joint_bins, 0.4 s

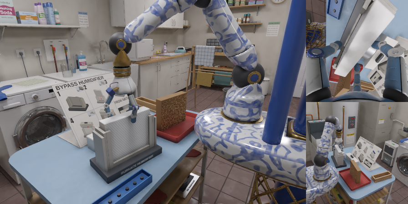R joints -35 28 11 98 -6 54 60, 397 330 1013, -1 0 -100, 98 -20 -1, 81, tips 0 -49 147, 41 24 147, -42 25 147. Torso joints 585. Base. Camera -57 785 1294, 55 -76 -34, -81 -58 -1

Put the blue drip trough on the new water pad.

129 122 129 124 130 138 127 170 128 127 128 128 128 128 128 128 128 128 128 128 128
